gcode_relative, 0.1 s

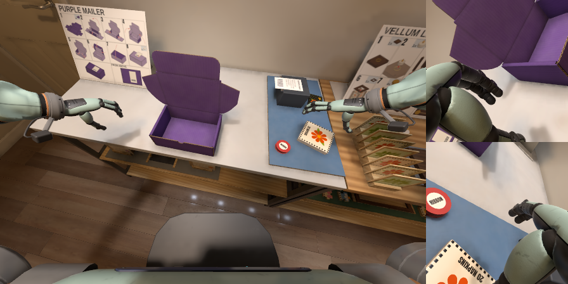R 465 -375 909, 0 0 -100, 57 82 0, 81, tips 13 -31 89, 18 110 90, 3 111 91. L 456 327 934, 13 -12 -98, -71 68 -18, 50, tips 12 -8 105, 18 -70 105, 4 -70 105. Base. Head 0 49. Camera 167 0 1293, 50 0 -86, 0 -100 0

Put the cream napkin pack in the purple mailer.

T1 G91 G1 X1.0 Y-11.0 Z-3.0 A0.0 B0.0 C-1.0 S80.6
T2 G91 G1 X0.0 Y0.0 Z0.0 A0.0 B0.0 C0.0 S49.5
